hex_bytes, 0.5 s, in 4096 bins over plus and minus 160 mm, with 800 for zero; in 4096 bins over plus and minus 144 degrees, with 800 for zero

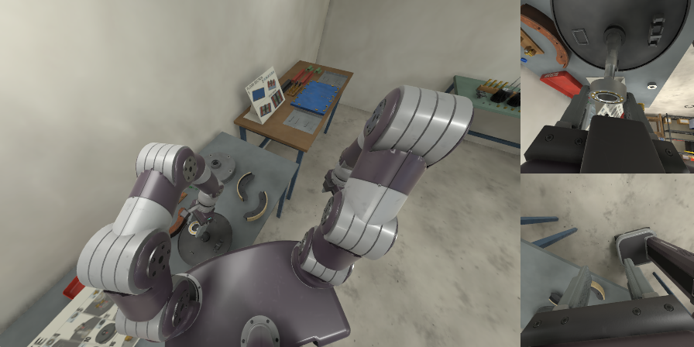R 269 602 325, 0 100 0, 17 0 -99, 54. L -268 707 242, -44 82 -37, 65 1 -76, 57. Base. Camera 913, 0 81 59, 100 0 0

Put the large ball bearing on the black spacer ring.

7FF8037FF8008008006C682D80A7F78057FA8068E3800800800
